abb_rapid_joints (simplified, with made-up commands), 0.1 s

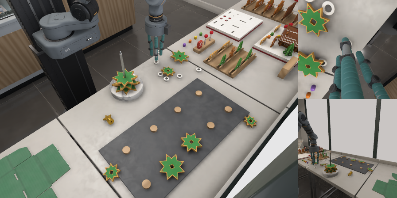R joints -56 24 28 111 -13 48 34, 444 310 60, 0 0 -100, -26 -97 0, 40. Torso joints 711. Base. Camera 1048 -294 725, -48 42 -77, 69 72 -3
MoveAbsJ [-55.8,24.4,27.7,110.6,-12.7,48.4,33.9], v10, fine, tool0;
g_MoveTo 39.5;
Set_torso [710.8];
Set_base [0.0,0.0,0.0];

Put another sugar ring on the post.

MoveAbsJ [-56.0,24.8,29.3,111.2,-11.8,45.7,34.4], v80, fine, tool0;
Set_base [0.0,0.1,0.0];
